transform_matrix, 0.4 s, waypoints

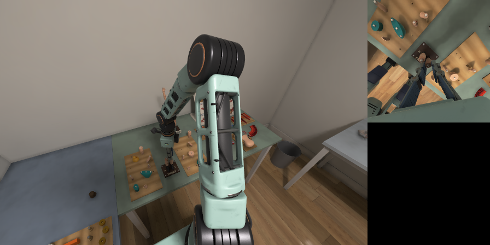R 459 -28 126, 1 0 -100, 86 -50 1, 19. Base. Camera -4 100 766, 70 -32 -64, -41 -91 0
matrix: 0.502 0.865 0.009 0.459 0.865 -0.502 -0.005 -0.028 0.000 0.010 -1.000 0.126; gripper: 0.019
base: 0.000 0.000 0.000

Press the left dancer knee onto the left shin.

matrix: 0.494 0.869 -0.002 0.457 0.869 -0.494 -0.009 -0.028 -0.008 0.003 -1.000 0.125; gripper: 0.000
